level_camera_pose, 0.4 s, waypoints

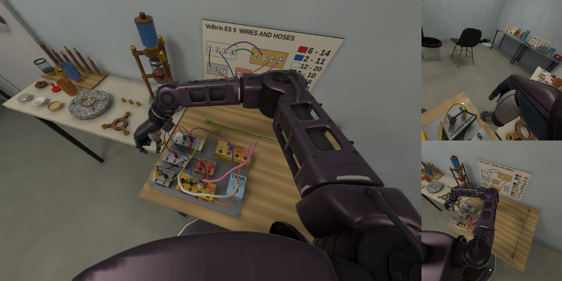R -192 437 241, 2 95 -32, -100 0 -7, 15, tips 13 20 104, 13 58 105, 6 37 62, -8 34 56, -18 33 50. Base. Head -5 57. Camera 578, 0 84 54, 100 0 0
R452609310502595468400500493015t500500500i500500500m500500500r500500500l500500500 B500500500 E500500

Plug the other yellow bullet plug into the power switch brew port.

R454597313500599488400500500015m500500499l500500499 E499500
